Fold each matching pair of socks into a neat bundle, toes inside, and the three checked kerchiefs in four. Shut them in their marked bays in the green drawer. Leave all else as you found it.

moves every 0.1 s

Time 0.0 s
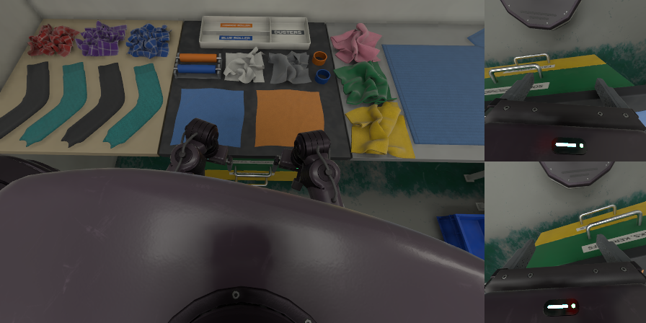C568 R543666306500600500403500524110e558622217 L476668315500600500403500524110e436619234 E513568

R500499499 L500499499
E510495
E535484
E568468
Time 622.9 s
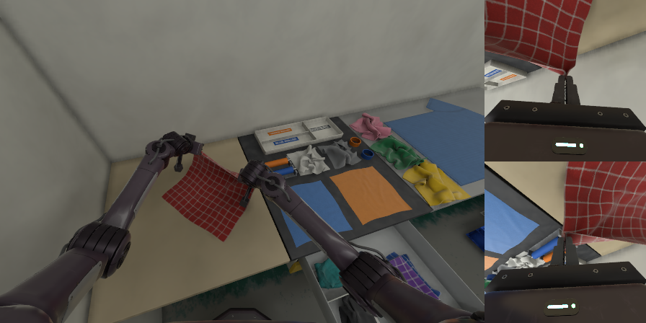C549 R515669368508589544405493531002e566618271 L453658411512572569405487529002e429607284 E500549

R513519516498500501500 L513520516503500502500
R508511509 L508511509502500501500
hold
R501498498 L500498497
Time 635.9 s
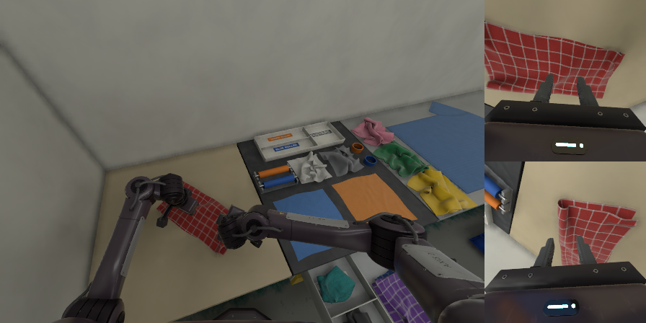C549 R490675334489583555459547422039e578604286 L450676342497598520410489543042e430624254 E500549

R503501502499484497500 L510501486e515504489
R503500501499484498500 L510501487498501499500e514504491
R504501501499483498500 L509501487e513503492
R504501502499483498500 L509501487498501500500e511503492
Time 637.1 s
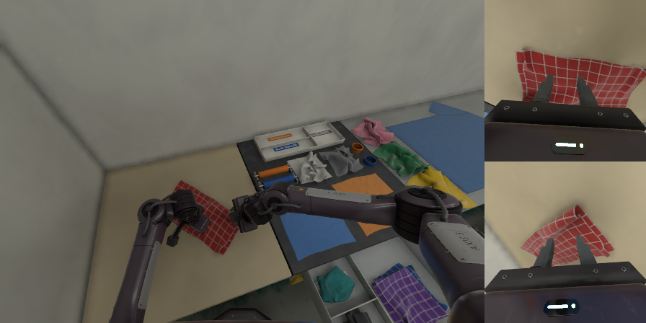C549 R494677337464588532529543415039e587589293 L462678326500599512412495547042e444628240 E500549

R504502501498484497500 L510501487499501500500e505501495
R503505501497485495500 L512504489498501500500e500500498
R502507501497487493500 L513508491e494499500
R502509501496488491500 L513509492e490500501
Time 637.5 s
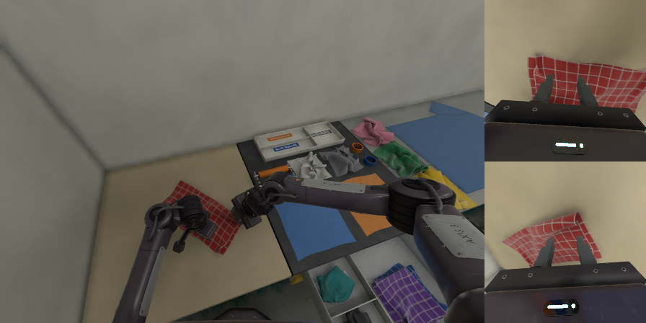C549 R495680338466592520551536422039e584586297 L467681321500600510412495548042e444628238 E500549

R502510501496488491500 L513508492499500500500e492500502
R502509501496488491500 L513508492499501500500
R503509501496489491500 L515508492499501499500
R503509501496489491500 L514509491
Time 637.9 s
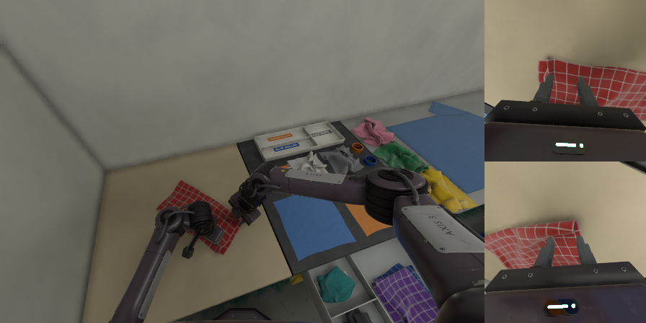C549 R497685339477597509568523430039e574584301 L473685318501600508413497549042e440628238 E500549

R503509501496488491500 L514508492499500500500
R503508502496488491500 L514508492499501500500
R503509502496488491500 L515508492
R503509502496488491500 L514509491499500500500
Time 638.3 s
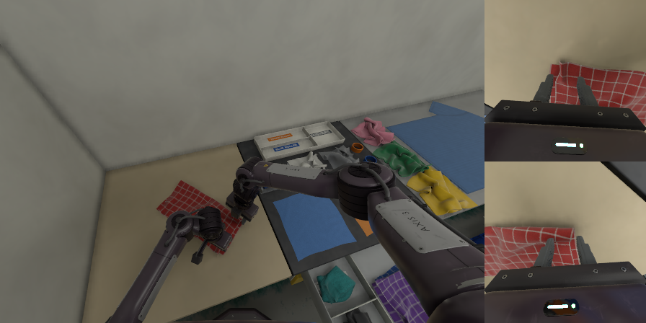C549 R498689340489599500582509443039e560583304 L479689315500600507413497549042e437627239 E500549

R503507501497489492500 L513508492499500500500
R502503500498494495500 L508504495
R501500499500498498500
R502499499 L501499499
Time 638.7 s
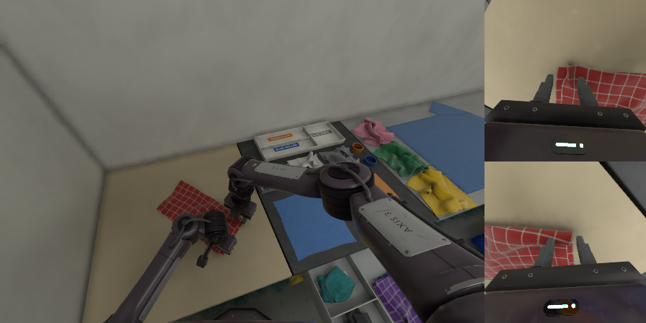C549 R498691340496600497587502450039e552583303 L482691313500600506413497549042e436627240 E500549

hold
hold
hold
L500500500
hold
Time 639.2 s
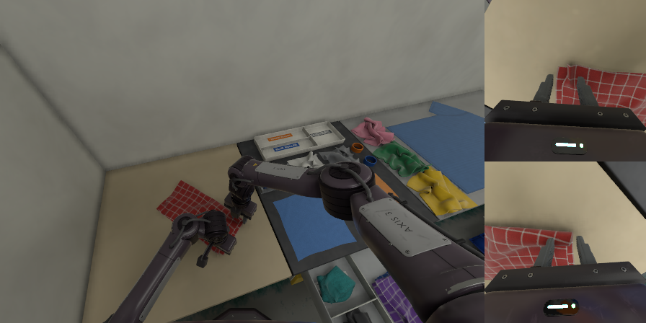C549 R499691341496600497587502450039e552583304 L482691313501600506413498549042e436627240 E500549

hold
hold
R500506499 L500506500
R500514499 L500514500
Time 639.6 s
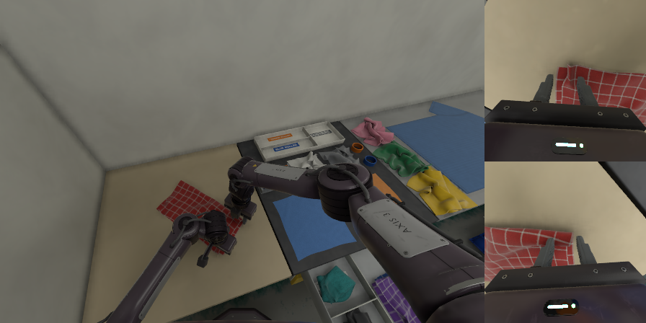C549 R498693341496600497587502450039e551583303 L482693314500600506413497549042e435627241 E500549

R500517498 L499517499
R500515498 L499515499
R501508499 L500509499
R501502498
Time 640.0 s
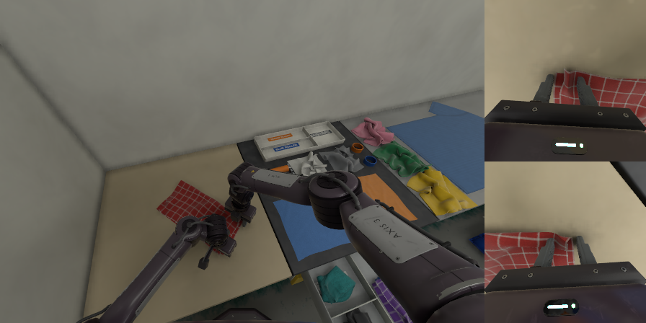C549 R499698341496600497587502450039e547587301 L482698314500600506413497549042e431626244 E500549

hold
R501500499
hold
R501500499500500500497 L500501499500501499497
hold
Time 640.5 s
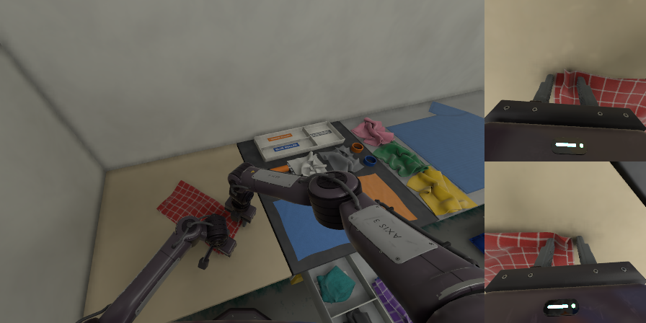C549 R498698341495600497587503450039e547587301 L482698314501600506413497550042e431626244 E500549

hold
R501501499 L501502499499500500497
R502501498500500500497
R502501498 L502501498500500500497
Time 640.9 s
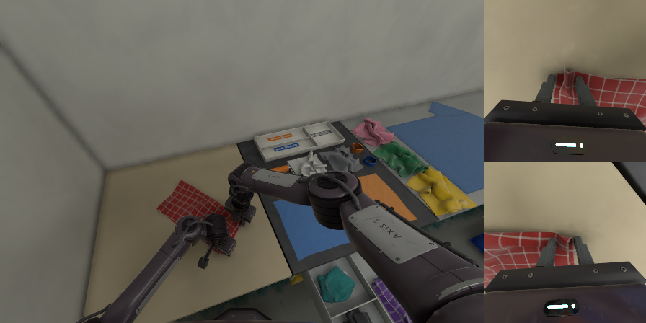C549 R498698341495600497587503450034e548587301 L482698314500600506413497550037e432626244 E500549

R502501498499500499497
L501501498500500499497
R502501498500500499497
L501502498500500500497
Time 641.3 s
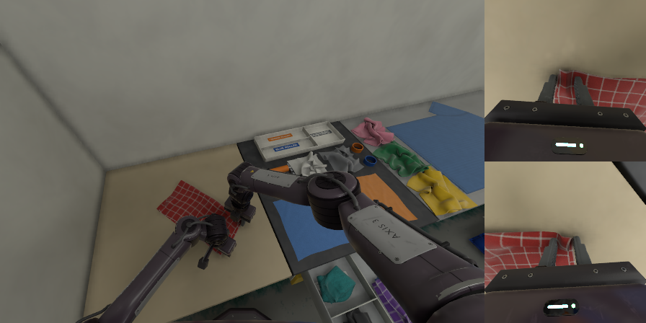C549 R498698341495600497587503450029e547587301 L482698314501600506413497550032e431626244 E500549

R503501498500500500497
L502501498499500499497
R503501498499501500497 L502501498499500499500
L502502498500500500497
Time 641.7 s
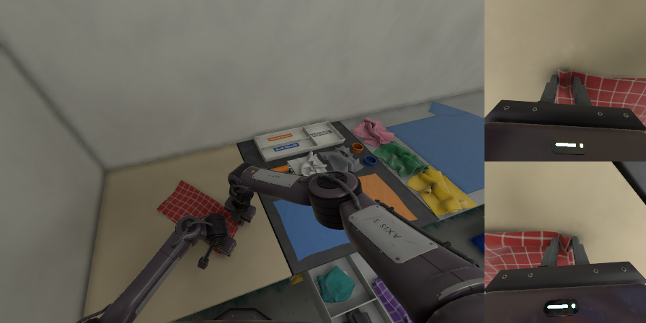C549 R498698341495600497587503450024e547587301 L482698314500600506413497550027e431626244 E500549

R502501498500500499497
L501501498499500499497
R503501498500500499497
L502502498500500500497
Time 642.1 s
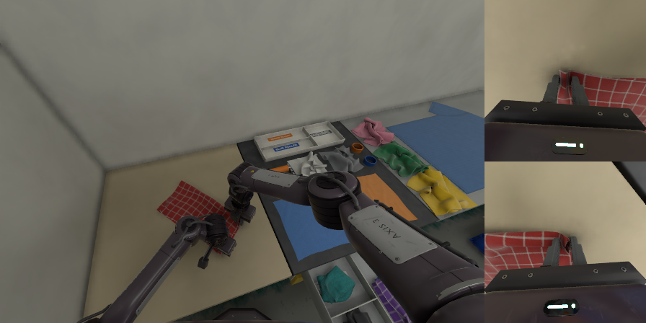C549 R498698341495600497587503450019e547587301 L482698314501600506413498550022e432626244 E500549

R503501498500500500497
L502502498500500499497
R503501498499500499497
L502502498499500499497
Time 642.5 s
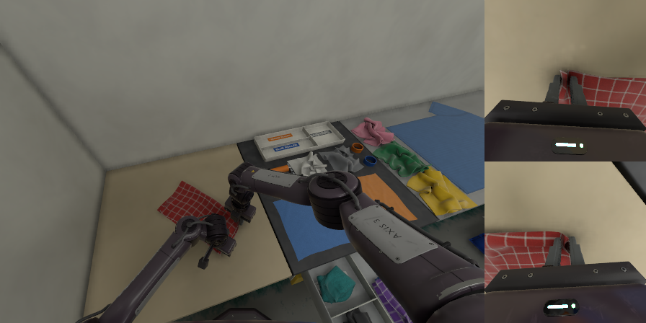C549 R498698341495600497587503450014e547587301 L482698314500600506413497549017e431626244 E500549

R503501498500500500497
L502502498500501500497
R503501498500500499497
L502502497500500499497
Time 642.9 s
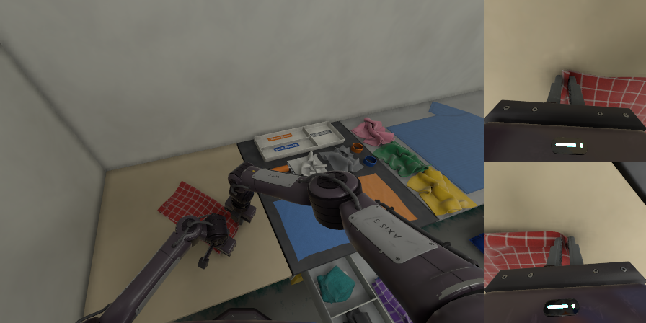C549 R498698341495600497587503450011e547587301 L482698314500600506413497550012e431626244 E500549

hold
L501502498499500500497
hold
hold
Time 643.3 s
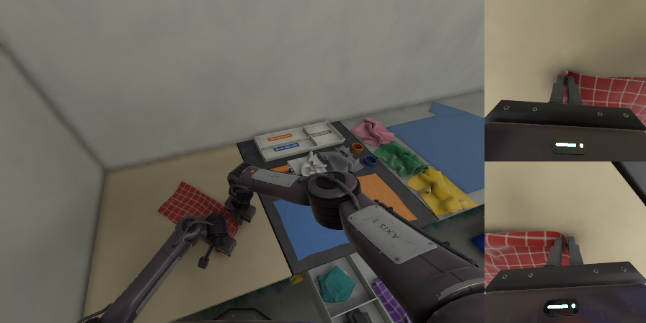C549 R498698341495600497587503450011e547587301 L482698314500600506413497550006e432626244 E500549

hold
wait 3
R502501498500500500497 L501501498500500500504
R502500498500500500504
hold
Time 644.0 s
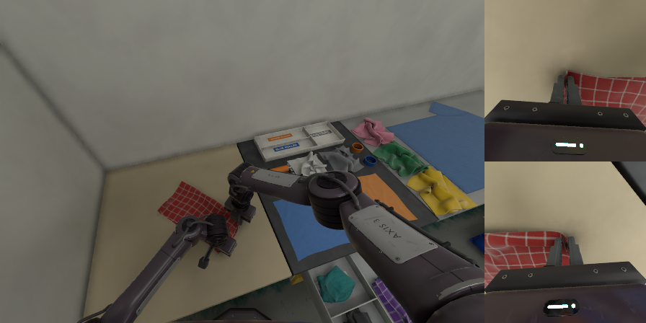C549 R498698341495600497587503450010e547587301 L482698314500600506413497550005e432626244 E500549

R502500498500501500504
R502501497500500500504 L500501498500500500504
R502501498499500500504
hold
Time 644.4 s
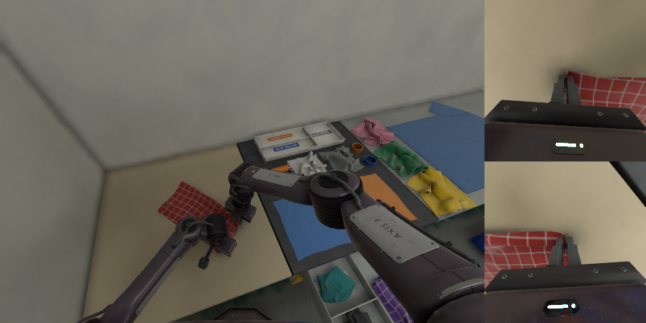C549 R498697341495600497587503450007e547587301 L482698314500600506413497550004e431626244 E500549

R501501498500500499500
hold
hold
R501494499501500501500 L500494499501500501500
